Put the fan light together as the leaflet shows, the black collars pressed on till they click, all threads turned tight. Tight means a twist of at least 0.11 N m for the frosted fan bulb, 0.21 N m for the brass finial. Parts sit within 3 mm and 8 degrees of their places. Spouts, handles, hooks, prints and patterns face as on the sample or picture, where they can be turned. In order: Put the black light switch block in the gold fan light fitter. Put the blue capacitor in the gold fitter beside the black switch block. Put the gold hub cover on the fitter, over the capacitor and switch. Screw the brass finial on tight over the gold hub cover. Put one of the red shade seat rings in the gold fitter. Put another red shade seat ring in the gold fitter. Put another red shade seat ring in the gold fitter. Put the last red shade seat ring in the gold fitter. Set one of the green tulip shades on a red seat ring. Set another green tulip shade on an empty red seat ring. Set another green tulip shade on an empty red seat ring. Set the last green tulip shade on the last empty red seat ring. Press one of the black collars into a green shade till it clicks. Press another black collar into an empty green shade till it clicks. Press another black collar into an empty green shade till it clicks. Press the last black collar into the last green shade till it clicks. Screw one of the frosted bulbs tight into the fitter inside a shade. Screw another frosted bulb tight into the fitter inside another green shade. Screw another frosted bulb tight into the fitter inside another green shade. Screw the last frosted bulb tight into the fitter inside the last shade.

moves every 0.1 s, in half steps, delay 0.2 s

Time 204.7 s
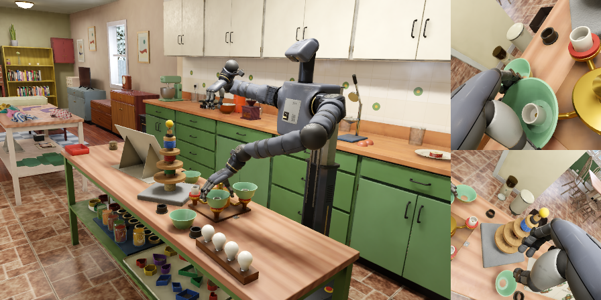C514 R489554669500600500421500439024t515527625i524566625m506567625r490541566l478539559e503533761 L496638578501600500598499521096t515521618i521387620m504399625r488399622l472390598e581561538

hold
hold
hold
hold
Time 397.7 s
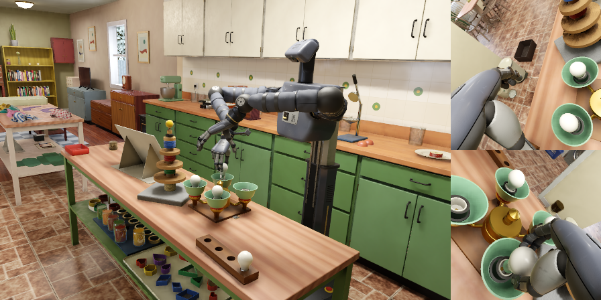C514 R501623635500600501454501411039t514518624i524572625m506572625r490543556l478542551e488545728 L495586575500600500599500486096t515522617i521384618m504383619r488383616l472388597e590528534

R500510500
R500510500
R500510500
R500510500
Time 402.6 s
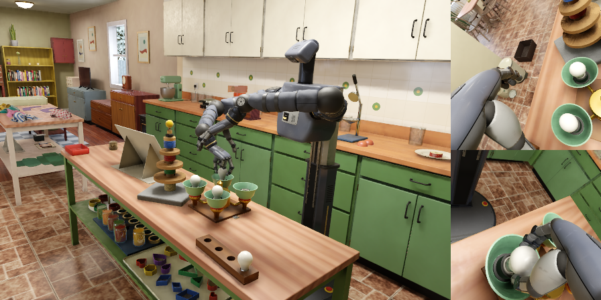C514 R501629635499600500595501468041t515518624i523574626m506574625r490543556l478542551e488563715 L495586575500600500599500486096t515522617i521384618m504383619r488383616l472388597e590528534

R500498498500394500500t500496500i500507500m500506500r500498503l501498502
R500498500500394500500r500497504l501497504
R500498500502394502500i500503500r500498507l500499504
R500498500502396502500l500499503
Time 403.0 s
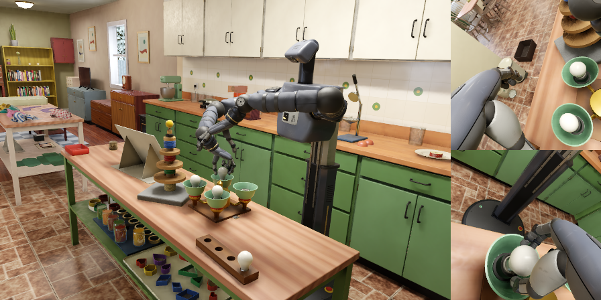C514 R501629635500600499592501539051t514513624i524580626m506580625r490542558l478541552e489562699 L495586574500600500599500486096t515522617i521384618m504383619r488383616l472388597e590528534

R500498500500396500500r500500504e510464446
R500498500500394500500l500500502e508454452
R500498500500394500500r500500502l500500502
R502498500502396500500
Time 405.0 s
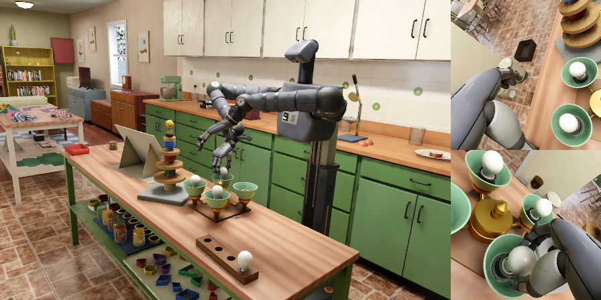C514 R501628635500600500429500430044t515517624i524577625m506576625r490540566l479539560e486537714 L495586575500600500599500486096t515522617i521384618m504383619r488383616l472388597e590528534

Rt501507499i500499500m500499499r500500499l500500499
R500500500500508500500t501512498i500496499m500497499r500500497l500500497
R500500500500546500500t501510499
R498500498500586500500t501510499i499495499m500495499r500500497l501500497
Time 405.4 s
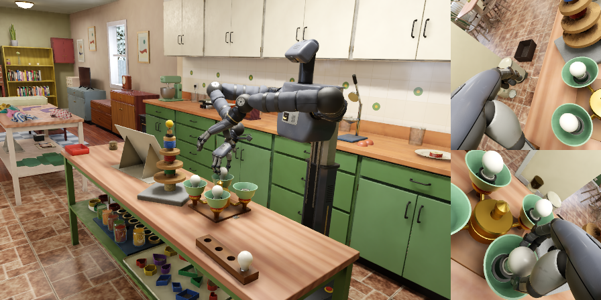C514 R501628635500600500428500431043t515517624i524575626m506575625r490540565l479539559e486538714 L495586575500600500599500486096t515522617i521384618m504383619r488383616l472388597e590528534

R498500498500608500500r500500497
R498500498500612502500r500500497l501501498
R500500500500612502500r500500497l500500498e515546419
R500500500500612500500e519526421
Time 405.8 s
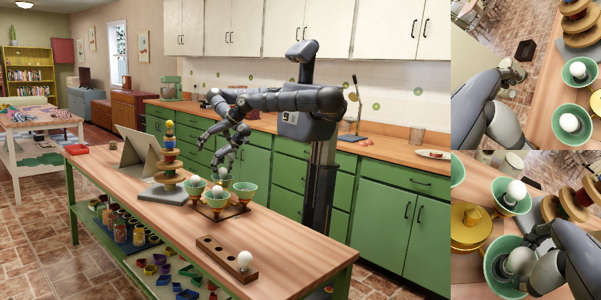C514 R501628635501600500401501486042t515518624i523574625m506574625r490540561l479540555e486545704 L495586574500600500599500486096t515522617i521384618m504383619r488383616l472388597e590528534

R498500500502612500500r500501497l500500498e519512429
R500500500502606500500t501508499i500497500m500497500r500501498e518496439
R500498500502572500500t501503500i500499500m500499500r500500501l501500500e512490459
R498498500500526500500t500499500i500501500m500501500l500500501
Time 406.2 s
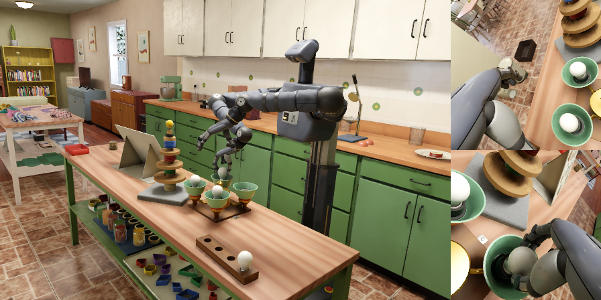C514 R501628635500600500421500562042t514518624i523574625m506575625r490540558l479540553e490552688 L495586575500600500599500486096t515522617i521384618m504383619r488383616l472388597e590528534

R498500500500466500500t500498500i500502500m500502500
R498500500500418500500t500497500i500503500m500503500
R500498500500396500500t500496500i500504500m500504500
R502498502500394500500
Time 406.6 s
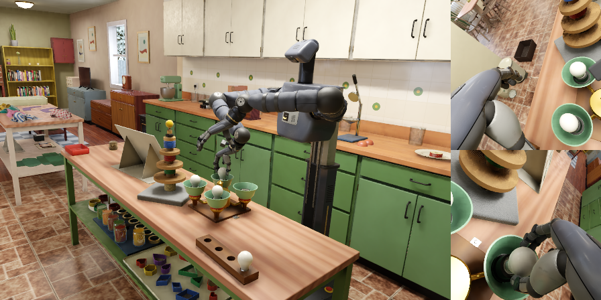C514 R501628635500600500423500564046t514516624i524576625m506577625r491540559l479540554e491549684 L495586575500600500599500486096t515522617i521384618m504383619r488383616l472388597e590528534

R500500502500394500500r500500501l500500501
R500500502500394500500i500501500m500501500r500500502l500500503
R500500500498392500500i500501500e491452576
R502500500498394498500t501500500i500501500m500501500r500500502l500500503e492482598
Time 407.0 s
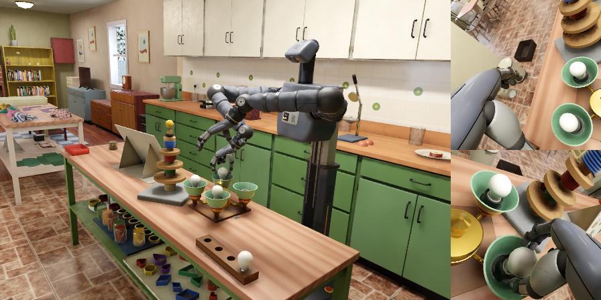C514 R501628635500600501400500491053t514512624i524580625m506580625r491540560l478540554e488540693 L495586574500600500599500486096t515522617i521384618m504383619r488383616l472388597e590528534

R502500502500396498500r500500502e495520618
R498500502500398500500l500500502e501532616
R496500502498400500500r500500502
R498500500498402498500t500502500i500498500m500498500r499500503l501499502
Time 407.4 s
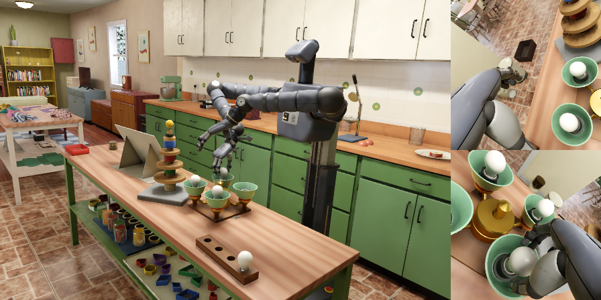C514 R501628635500600501436501423054t515512624i524581625m506581625r491540563l478540558e486536713 L495586574500600500599500486096t515522617i521384618m504383619r488383616l472388597e590528534

R498498496498430500500t500505500i500495500m500495500e506444488
R496496494498466500500t500505500i500495500m500495500e504474490
R498500498500488498500t500505500i500495500m500495500
Rt500499500i500495500m500495500
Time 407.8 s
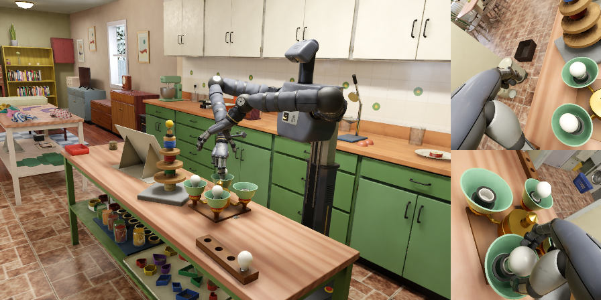C514 R501628635499600500490500400047t515515624i524577625m506578625r490540566l479539560e488529720 L495586574500600500599500486096t515522617i521384618m504383619r488383616l472388597e590528534

Rt500499500i500495500m500495500
R498500500t500504500i500499500m500499500l500500499
R498500500500502500500t500509499i499497499m500497499r500501498l500500498
R500500502500530500500t500511498i499496499m500496498r500500497l501500497
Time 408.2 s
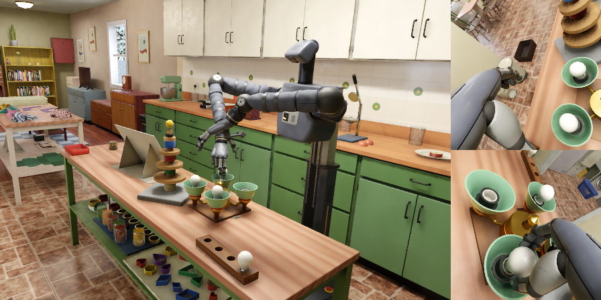C514 R501628635500600500494500400044t515515624i524574626m506574626r490540566l479539560e488528719 L495586575500600500599500486096t515522617i521384618m504383619r488383616l472388597e590528534

R500500502500568500500
R498500502500592500500t501511499i500495500m500495499r500500497l501501497e495594520
R498500500500602502500i500494499r500500497
R500500498500606502500t500509499i499493499m499493499l500500498
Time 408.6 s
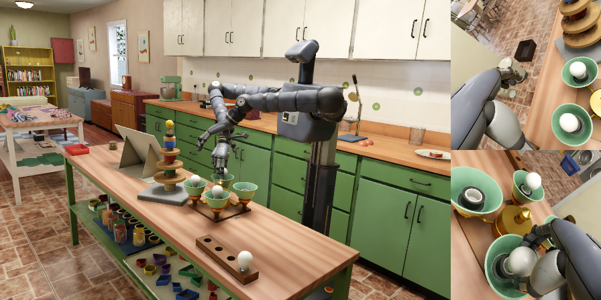C514 R501628635501600500463501407042t515518624i524575625m507575625r490540563l479539557e487537724 L495586575500600500599500486096t515522617i521384618m504383619r488383616l472388597e590528534

R500500500500608502500r500501497l500500498e497552422
R500500500500606500500
R500500500500606500500i499495499m500495498r500501497l500501498
R500500500502606500500e512526405
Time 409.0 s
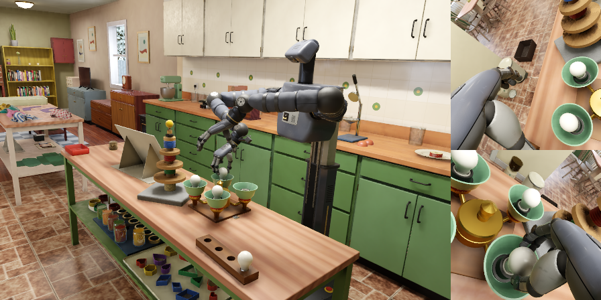C514 R501628635500600500408500460041t515517624i524574625m506574625r490541559l479540554e486552715 L495586574500600500599500486096t515522617i521384618m504383619r488383616l472388597e590528534

R502500500504606500500e512482397
R502498500502584502500t501506500i500498500m500498500e511460416
R502498500502548502500t500499500i500499500m500500501r500500501l500500501e508468450
R500498500500498500500t500498500i500501500m500501500e501466484
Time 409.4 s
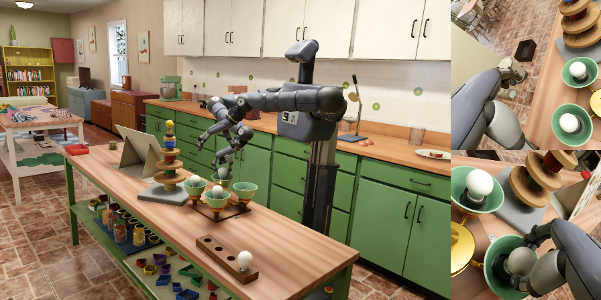C514 R501628635501600500406501535041t515517624i524574625m506574625r490541557l478540552e488556696 L495586575500600500599500486096t515522617i521384618m504383619r488383616l472388597e590528534

R500500500500448500500t500497500i500502500m500502500e493456514
R500498502500416500500t500496500i500503500m500503500e488464545
R500498502500408500500t500496500i500506500m500506500r500500502l500500501
R500500500500408500500t501498500r500498503l500500503
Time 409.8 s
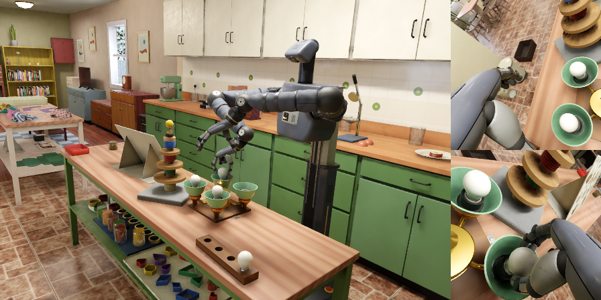C514 R501628635500600500403500522046t514515625i524576625m506576626r490541558l478540553e489548691 L495586575500600500599500486096t515522617i521384618m504383619r488383616l472388597e590528534

R500500500500406500500r500498503
R500500502500406500500r500499503l500500503
R500500502500408498500e499488588
R500500500500408498500r500500502e502514602
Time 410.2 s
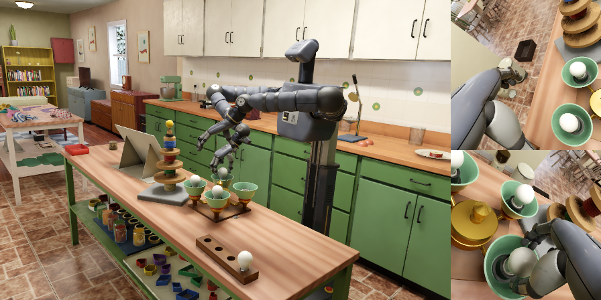C514 R501628635500600500411500455054t515512625i524581625m506582626r490539562l478540556e486541704 L495586574500600500599500486096t515522617i521384618m504383619r488383616l472388597e590528534

R498500500498408500500r500500502l501500501e508522590
R498500502498408500500e508500560
R502500500500406498500
R498498496498426498500t500505500i500495500m500495500r500501502l500499502
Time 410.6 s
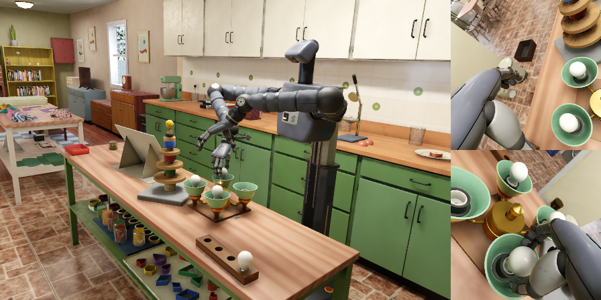C514 R501629635500600501459501409055t515512625i524581625m506582626r490539564l478540558e487540722 L495586575500600500599500486096t515522617i521384618m504383619r488383616l472388597e590528534

R494496496498460500500
R498498498500486500500t500505500i500495500m500494500r500501501
Rt500504500i500495500m500494500
Rt500499500i500495500m500494500
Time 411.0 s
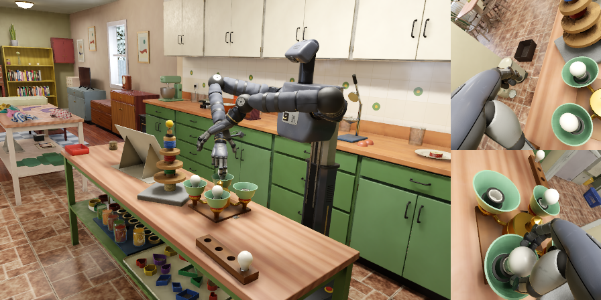C514 R501628635499600500503500400046t515516625i524577625m506577626r490540566l478539560e488528719 L495586574500600500599500486096t515522617i521384618m504383619r488383616l472388597e590528534

Rt500500499i500499500m500499500
Rt500505499i499498499m500497498r500500499l501500499
R502500500500520498500t500510499i499496499m500495498r500500497l501500497
R502500502500554498500t500511499i499495499e495590564
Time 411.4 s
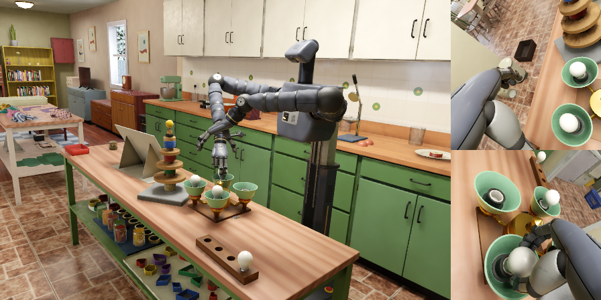C514 R501628635500600500503500400044t515516624i524575626m506574626r490540566l478539560e488527717 L495586575500600500599500486096t515522617i521384618m504383619r488383616l472388597e590528534

R498500504500580500500t502511499m500495499r500500497l501500497
R498500502500596502500i500495500m500494499r500500497
R498500500500606502500i500494499r500500497l500500498e497574472
R500500498500608502500t500508499r500500497l500500498e493546432
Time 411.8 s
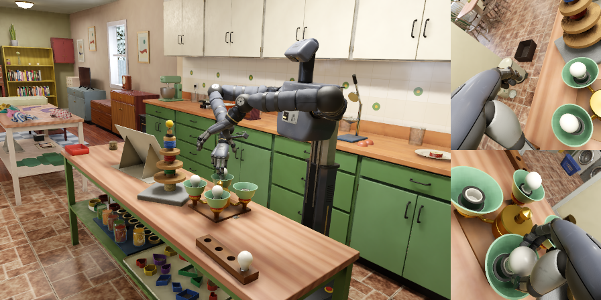C514 R501628635501600501462501407041t515518624i524575625m506574625r490540563l479539556e487541726 L495586575500600500599500486096t515522617i521384618m504383619r488383616l472388597e590527534

R500498498500608502500
R500498500500608502500t500510498r500501497l500501498
R500500500500608502500e508540404
R502500500500606500500e510502396
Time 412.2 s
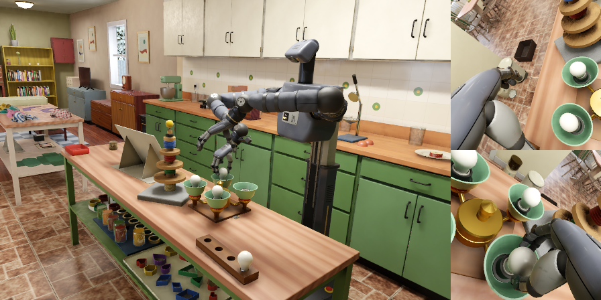C514 R501629635501600500408501461041t515517624i524573625m506573626r490540559l479540554e487554715 L495586574500600500599500486096t515522617i521384618m504383619r488383616l472388597e590528534

R502498500502596500500t501507499i499497500m500497499l500500499e510468400
R500498500502562502500t500502500i500499500m500499500l500499500e507466434
R500498498500518502500t500499500i500501500m500501500r500500501l500500501e503468470
R500498500500462500500t501498500i500502500m500502500e494454506
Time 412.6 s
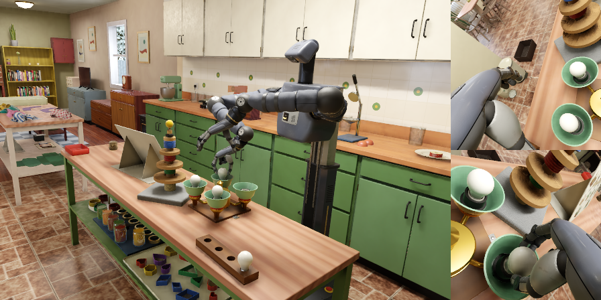C514 R501629635500600500405500532042t515517624i524574625m506574626r490541558l479540552e488556695 L495586574500600500599500486096t515522617i521384618m504383619r488383616l472388597e590528534

R500498502500416498500t501497500i500503500m500503500e488452545
R500498502500396500500t500496500i500505500m500505500e485462573 Le500500500
R500500500500394500500t500496500i500505500m500506500r500500502l500500502
R500500500500392500500t500499500l500500503
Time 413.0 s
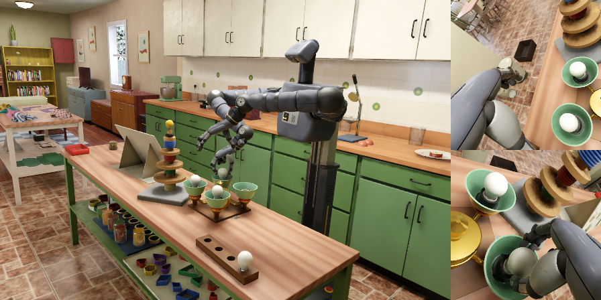C514 R501629635500600500400500497047t515514624i524577625m506577626r491541559l478540553e488547696 L495586575500600500599500486096t515522617i521384618m504383619r488383616l472388597e590528534

R502500502500392500500m500501499l500500503e500476594
R502500502500396498500r500500502e504502604
R500500502498398498500l500500502e507494584
R500500500498398500500r500500502
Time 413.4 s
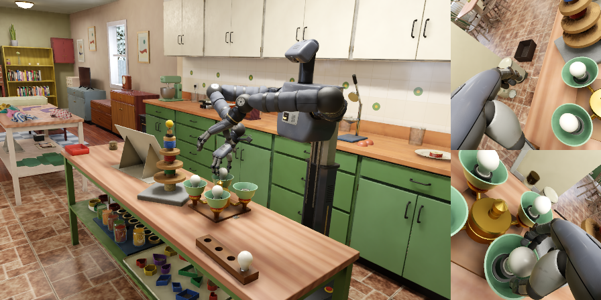C514 R501629635500600501431501428054t515512624i524581625m506581625r491541561l478540556e486540713 L495586574500600500599500486096t515522617i521384618m504383619r488383616l472388597e590528534

R502498498498402500500t500503500i500497500m500498500r499499504l501499503
R500498496498432500500t500505500i500495500m500495500l501499502
R496496496498468500500t500505500i500495500e507458472
Rt500504500i500495500m500496500
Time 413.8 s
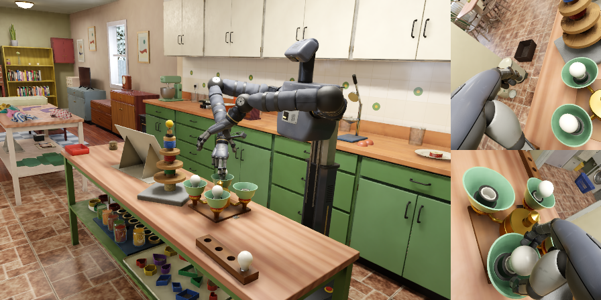C514 R501629635500600501495501400051t515514624i524579625m506580625r490540565l479540559e487531720 L495586575500600500599500486096t515522617i521384618m504383619r488383616l472388597e590527534

Rt500499500i500495500m500496500
R498498502t500499500i500495500m500496500
R498500500500500500500t500502500i499498500m500499500
Rt500507499i499497499m500498499r500501499l500500498
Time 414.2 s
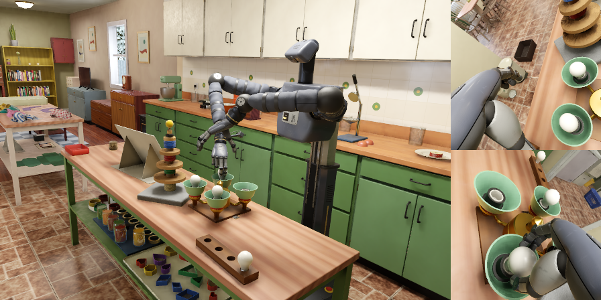C514 R501628635500600500503500400044t515515624i524575626m506575625r490540566l479539560e488526716 L495586575500600500599500486096t515522617i521384618m504383619r488383616l472388597e590528534

R500500502500502500500t500511499i499495499m500496499r500500497
R502500502500530500500l501500497
R502502500500566500500t501510499i499494499m500495499r500500497e493604566
R498500502500588500500t502511499r500500497l501501497
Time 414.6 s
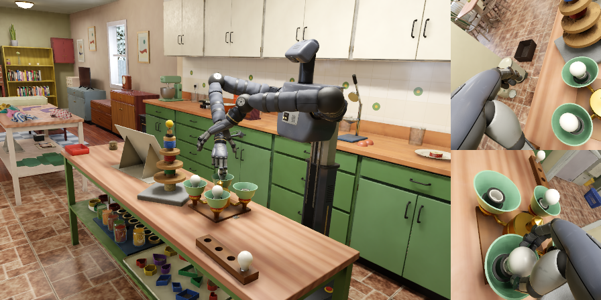C514 R501629635500600500500500400042t515517624i524574625m506574625r490540564l478539558e488526716 L495586574500600500599500486096t515522617i521384618m504383619r488383616l472388597e590528534

R498498502500594500500i499494499
R500500500500596500500t501509499r500501497l500500498
R500500498500596502500r500501497l500500498
R500500500500594502500
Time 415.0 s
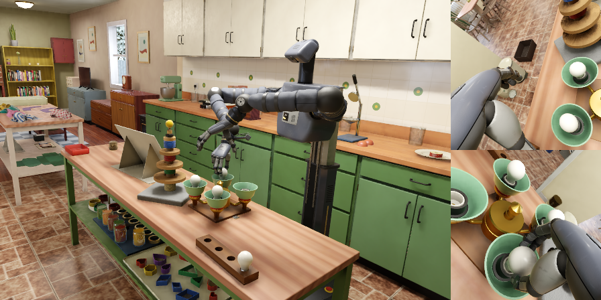C514 R501629635501600501441501419041t516518624i524574625m506574625r490540560l479540555e487546725 L495586575500600500599500486096t515522617i521384618m504383619r488383616l472388597e590528534

R500500500500592502500r500501498l500501498
R500500500500592502500
R500500500500594500500e509520416
R500500500500594500500t501510499r500501499l500501499e508488410
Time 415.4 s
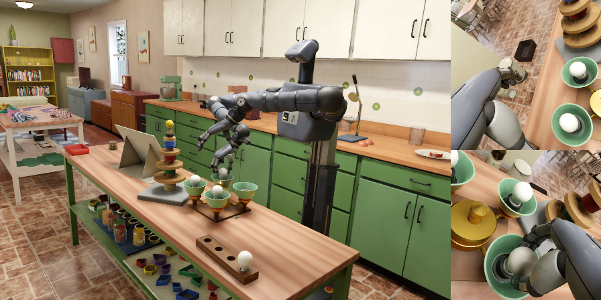C514 R501629635500600500403500475041t515517624i524574625m506574625r490541557l478541552e487557712 L495586575500600500599500486096t515522617i521384618m504383619r488383616l472388597e590528534

R500500500502590500500t501509499i500495499m500496499e509464412
R500498500502564502500t501504500i500498500m500498500e508468438
R500498500502530502500t500499500i500501500m500501500r500499501l500499501e505474466
R500498500500476500500t501498500i500502500m500502500e496460498
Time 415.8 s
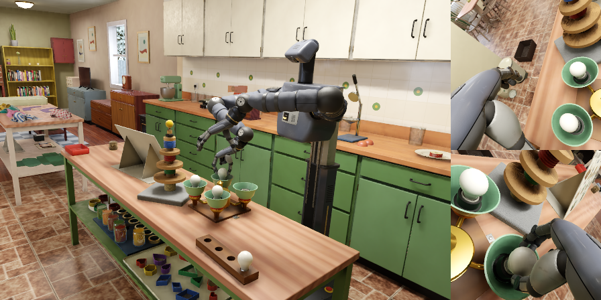C514 R501629635500600500408500539042t514517624i524574625m506574625r490542556l478542551e489557694 L495586575500600500599500486096t515522617i521384618m504383619r488383616l472388597e590528534

R500500500500424500500t501497500i500503500m500503500
R500500502500396500500t500496500i500504500m500504500e484460563
R500500502500388500500i500505500m500504500r500500502l501499502
R500500502500388500500t500498500m500503500r500498503l501499504
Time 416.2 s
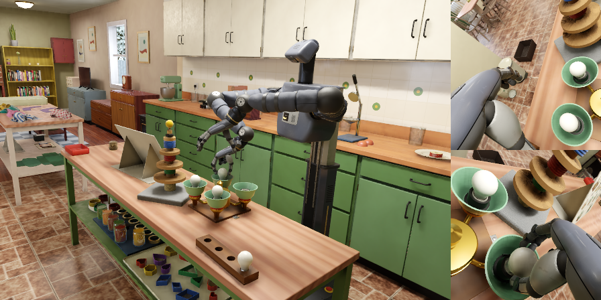C514 R501629635500600500401500512047t515514625i524577626m506577625r490541557l478541552e488549693 L495586574500600500599500486096t515522617i521384618m504383619r488383616l472388597e590528534

R500498502500388498500r500499505l501499503
R502498502500388498500e502478600
R500498500500388500500l500500502e505480588
R500500500498390500500r500500502
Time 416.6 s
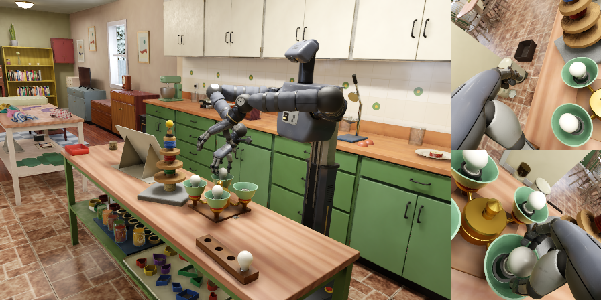C514 R501629635500600501424501435054t515512625i524581626m506581625r490539562l479539556e486540710 L495586575500600500599500486096t515522617i521384618m504383619r488383616l472388597e590528534

R500500500498394498500t500502500i499498500m500498500r500500503l500500503e508426498
R498498500498422498500t500505500i499495500m500495500e509434470
R496496496498460500500i500495500m500495500
R498498498t500505500i500495500m500495500
